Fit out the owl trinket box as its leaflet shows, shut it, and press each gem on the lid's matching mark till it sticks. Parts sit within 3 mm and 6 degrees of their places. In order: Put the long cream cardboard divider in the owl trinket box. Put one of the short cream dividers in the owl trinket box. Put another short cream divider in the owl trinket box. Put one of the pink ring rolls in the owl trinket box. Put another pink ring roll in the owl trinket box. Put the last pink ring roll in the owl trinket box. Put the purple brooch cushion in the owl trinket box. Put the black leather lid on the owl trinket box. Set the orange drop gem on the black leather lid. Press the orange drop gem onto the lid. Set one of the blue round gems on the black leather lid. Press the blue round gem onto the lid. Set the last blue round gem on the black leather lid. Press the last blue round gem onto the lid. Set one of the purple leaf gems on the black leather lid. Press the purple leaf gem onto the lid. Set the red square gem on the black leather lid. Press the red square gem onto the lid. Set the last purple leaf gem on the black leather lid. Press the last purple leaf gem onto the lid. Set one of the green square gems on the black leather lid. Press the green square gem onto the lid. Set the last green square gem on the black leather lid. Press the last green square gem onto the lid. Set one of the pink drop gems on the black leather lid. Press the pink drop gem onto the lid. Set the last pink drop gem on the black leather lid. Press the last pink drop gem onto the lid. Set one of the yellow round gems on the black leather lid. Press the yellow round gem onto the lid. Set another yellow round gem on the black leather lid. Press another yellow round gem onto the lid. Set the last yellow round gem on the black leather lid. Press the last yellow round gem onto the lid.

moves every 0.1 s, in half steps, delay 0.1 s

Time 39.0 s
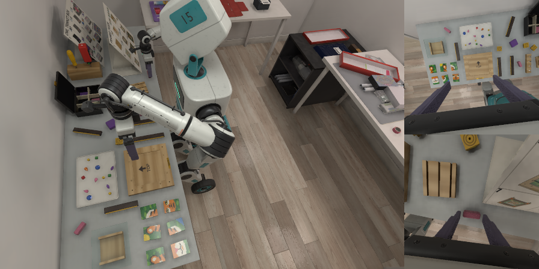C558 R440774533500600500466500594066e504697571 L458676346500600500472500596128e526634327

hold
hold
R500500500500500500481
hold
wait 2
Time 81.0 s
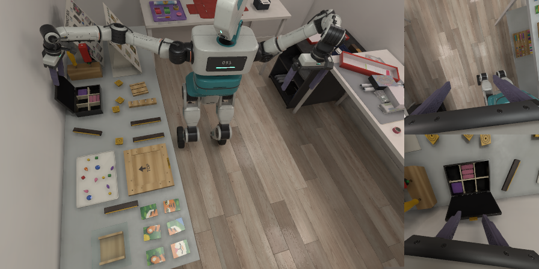C558 R336728460475597493506494400063e414684505 L629676426500600500401500486128e658634491

R480496492508468507500
R488498495504484505500
hold
R500500500
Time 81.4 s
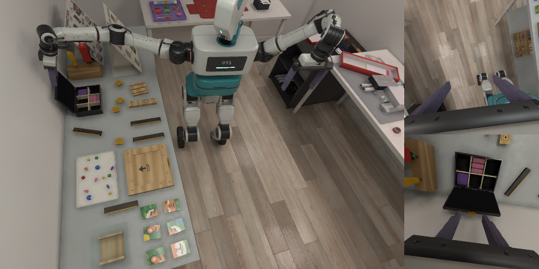C558 R332728459472596492527500404063e414683501 L629676426500600500401500486128e658634491

hold
R500502500500500500479
R500514500
R503526501
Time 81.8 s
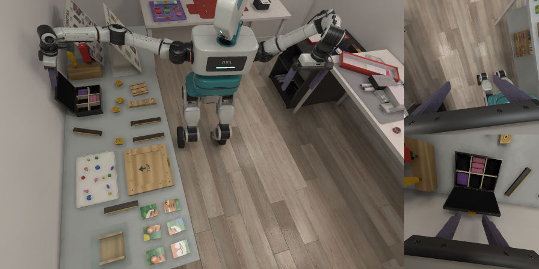C558 R332728459472596492527500404063e414683501 L630676426500600500401500486128e658634491

R503528501
R500524500
R500514500
hold
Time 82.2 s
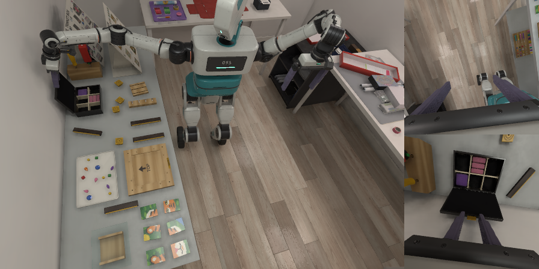C558 R333734459472596492526500404042e414685503 L629676426500600500401500486128e658634491

hold
hold
hold
R500500500500500500481
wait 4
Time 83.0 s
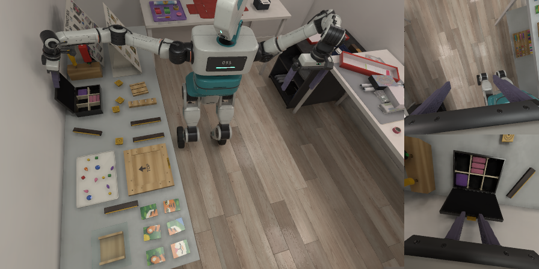C558 R333734459472596492527500404028e414685503 L630676426500600500401500486128e658634491

hold
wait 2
R521496506501500497500
R542490513502500495500e509506536
R562492518503500492500
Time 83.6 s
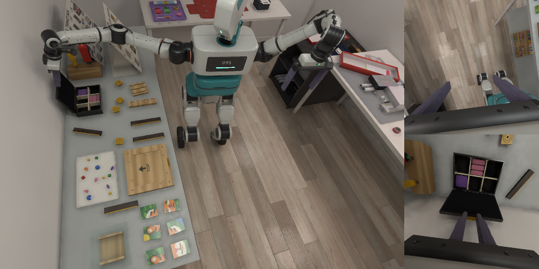C558 R336733459473596493526500404028e414685505 L629676426500600500401500486128e658634491

R575498521504500489500
R583510524503500488500
R583520524503500488500
R580532523504500485500e521514548
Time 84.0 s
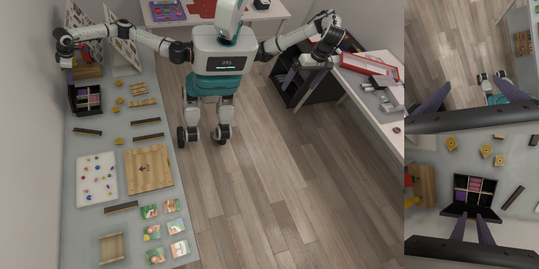C558 R352733464478597494526500404028e418686517 L630676426500600500401500486128e658634491

R575542521504500485500e516520537
R568554520504500485500e517522534
R562564518505500487500
R553570517503500488500
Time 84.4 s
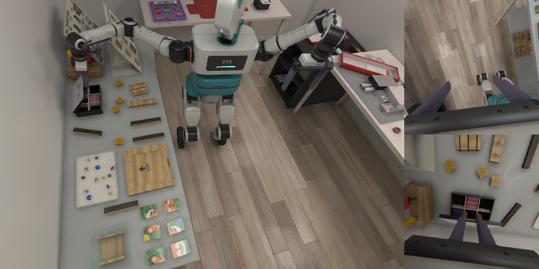C558 R369742468487599497527500404028e423689527 L630676426500600500401500486128e659633491

R542574513503500488500
R529570510504500489500
R519564506503500492500e500518500
R511552504502500495500e499518498
